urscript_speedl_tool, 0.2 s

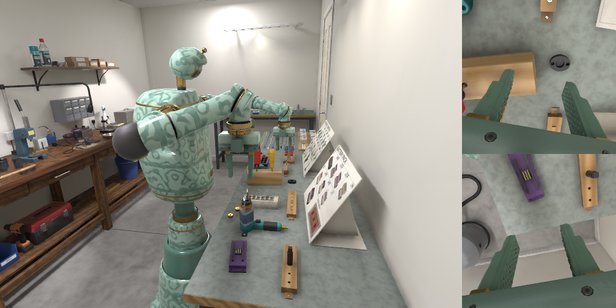R 16 287 737, 0 100 0, 98 0 -22, 48. L 276 428 1450, 0 100 0, 92 0 -40, 55. Base. Camera 613, -1 29 96, 100 4 0

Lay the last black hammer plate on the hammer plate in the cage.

speedl(in_tool([0.000, 0.000, 0.000, 0.00, 0.00, 0.00]), a=5) # right
rq_move(144) # right
speedl(in_tool([-0.019, 0.048, 0.068, -0.02, -0.03, 0.72]), a=5) # left
rq_move(123) # left
set_base([0.000, 0.000, 0.00])
